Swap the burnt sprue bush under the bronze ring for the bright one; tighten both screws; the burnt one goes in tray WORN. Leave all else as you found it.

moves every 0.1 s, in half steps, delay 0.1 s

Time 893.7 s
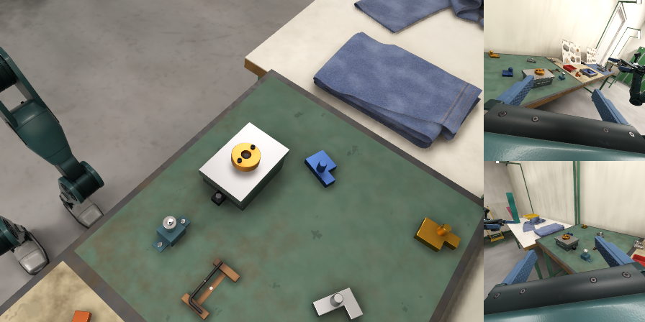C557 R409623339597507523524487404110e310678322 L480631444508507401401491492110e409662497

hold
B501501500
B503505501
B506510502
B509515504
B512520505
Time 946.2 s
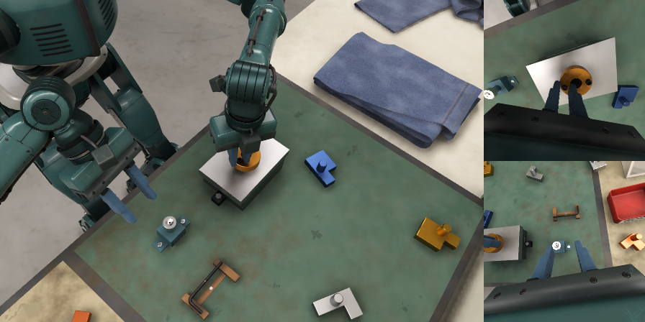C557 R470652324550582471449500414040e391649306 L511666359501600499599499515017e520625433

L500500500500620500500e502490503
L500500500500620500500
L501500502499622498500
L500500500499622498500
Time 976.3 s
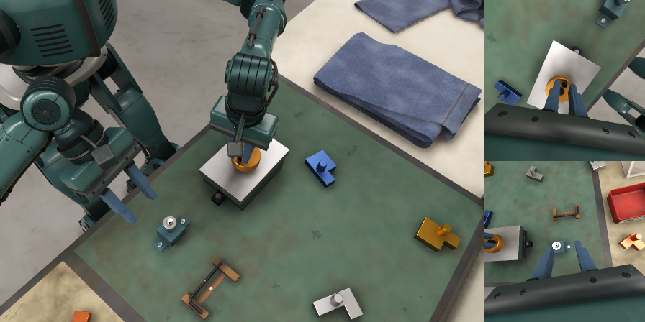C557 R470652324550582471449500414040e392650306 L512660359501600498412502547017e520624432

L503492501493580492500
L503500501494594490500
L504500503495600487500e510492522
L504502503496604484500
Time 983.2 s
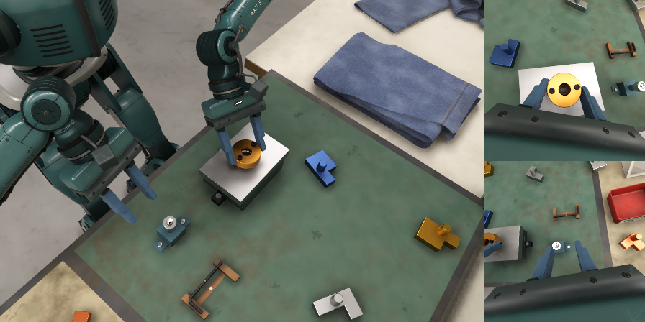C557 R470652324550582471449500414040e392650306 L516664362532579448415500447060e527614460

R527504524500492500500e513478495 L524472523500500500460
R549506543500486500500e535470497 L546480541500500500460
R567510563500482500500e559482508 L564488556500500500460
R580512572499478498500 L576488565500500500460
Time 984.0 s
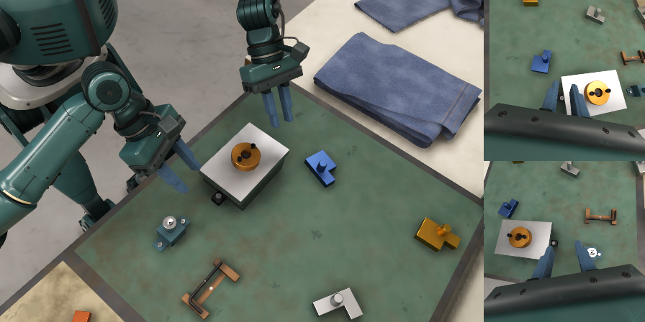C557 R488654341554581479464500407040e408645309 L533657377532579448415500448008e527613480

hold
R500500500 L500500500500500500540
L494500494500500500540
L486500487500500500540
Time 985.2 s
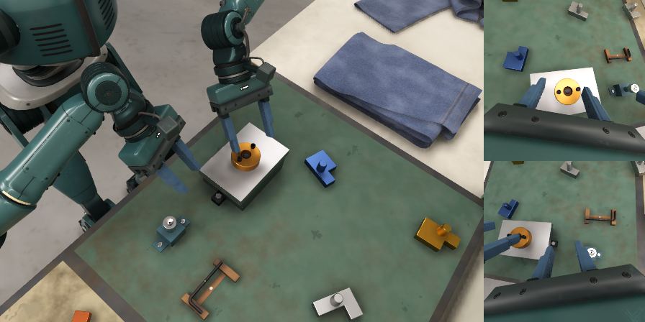C557 R488655341554581479464500407040e408645309 L517659363532579448415500447077e527612461

L495500496
hold
hold
hold
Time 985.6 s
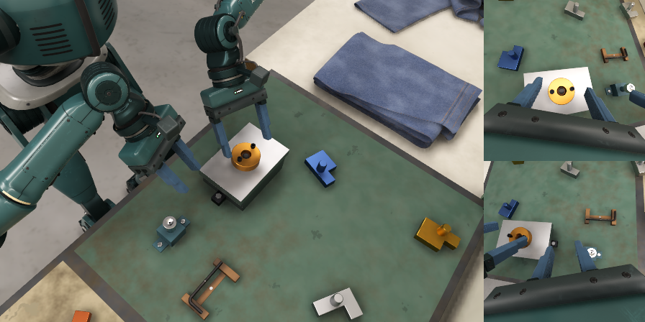C557 R488655341554581479464500407040e408645309 L516659362532579448415500447080e527612460

hold
hold
L503500501
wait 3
L498510501
L497522499501502502500
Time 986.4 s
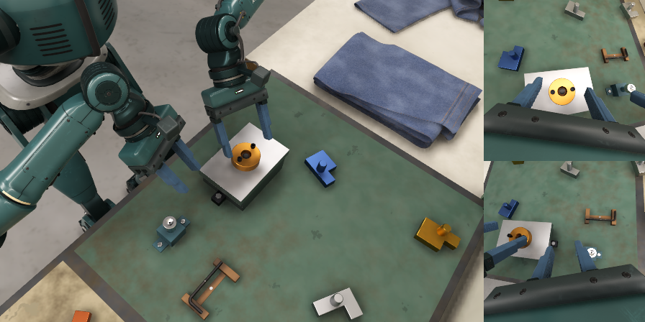C557 R488655341554581479464500407040e408645309 L516659363532579448415500447080e527612460

L499528498
L499528498
L498530501
L500530500
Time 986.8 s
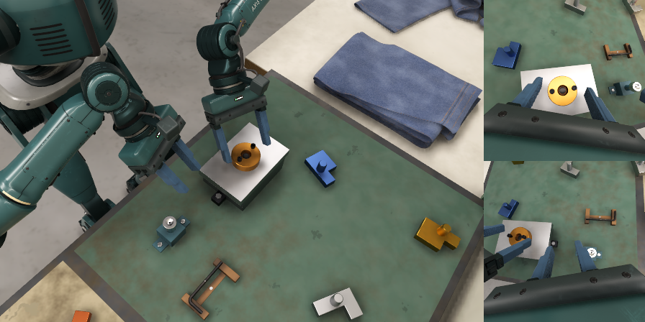C557 R488655341554581479464500407040e408645309 L516666362531580448415499448080e528616460

L500524500
L500516500e500500500
hold
L500500500
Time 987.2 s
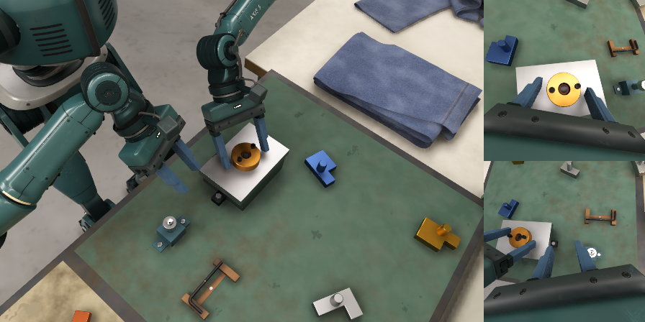C557 R488655341554581479464500407040e408646309 L516669362531579448415499448080e528617459

hold
L500500500500500500460
L500502500500500500460
L500502500500500500460
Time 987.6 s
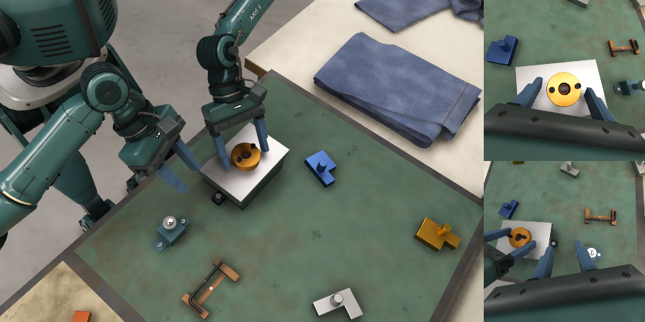C557 R488654341554581479464500407040e408646309 L516669362531579448415499448069e528617459

L500500500500500500460
L499500498500500500460
L499500498500500500490
L500500500500500500490
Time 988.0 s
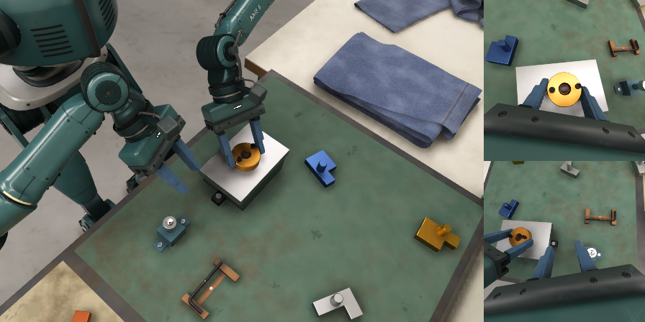C557 R488655341554581479464500407040e408646309 L516669362532579448415499447059e528617459

L500500500500500500490
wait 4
L500496500
L500492500
L500486500
L500482500
L500486500
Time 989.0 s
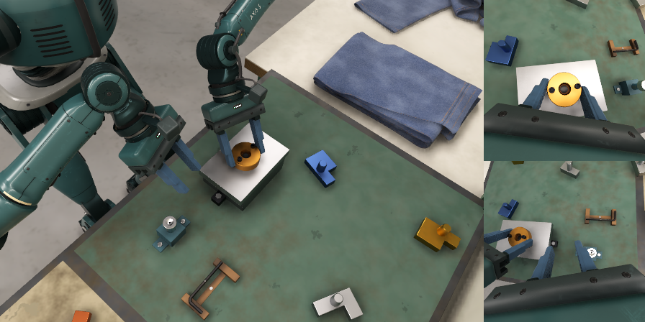C557 R488655341554581479464500407040e408646309 L516668362531580448415499448059e528616459

L500486500
hold
hold
R485498490 L500492500
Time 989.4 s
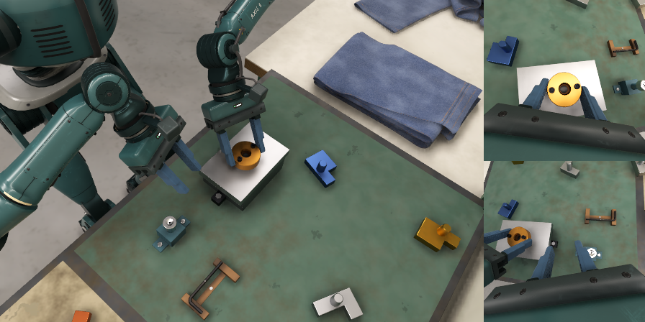C557 R488655341554581479464500407040e408646309 L516666362532579448415500448059e528615459

R467496475 L497508504
R450494459 L498516501
R444492453 L498514501
R458496466 L498508501
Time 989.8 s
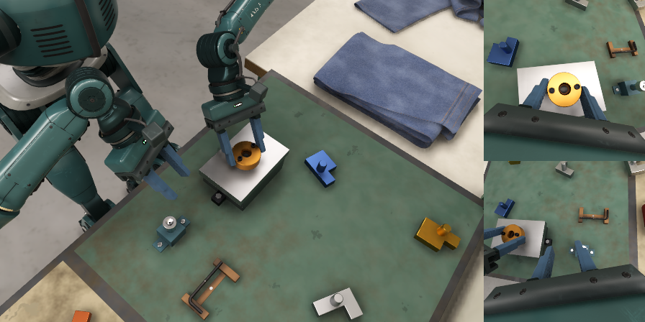C557 R480653335554581479464500407040e396645306 L516668362532579448415499447059e528616459

R479498482
R493500495
hold
hold
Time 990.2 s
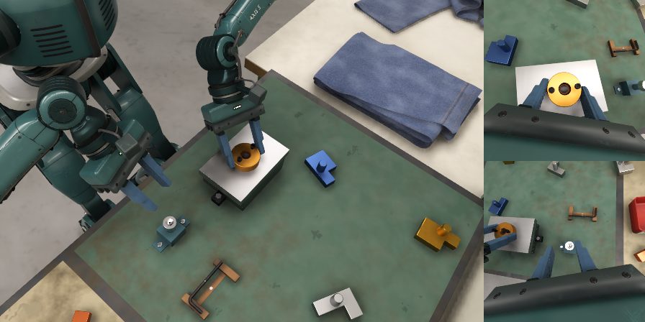C557 R476653331554581479465500406040e392645305 L516669362532579448415499447059e528617459

L500500500500500500516
hold
hold
hold
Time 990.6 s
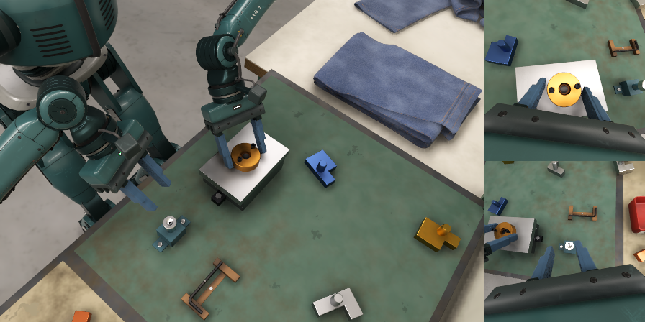C557 R476653331554581479464500407040e392645305 L516669362532579448415499447076e528617459

L501500502
L501490502
L500478500500500500460
L498460501503500501460
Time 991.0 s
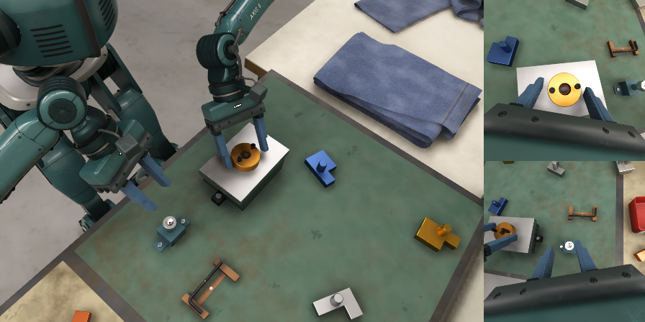C557 R476653331554581479464500407040e392645305 L516667362532579448415499447075e528616459

L501450502505502502460
L502460503513506502467
L505478504521508504500
L504492507528512509500
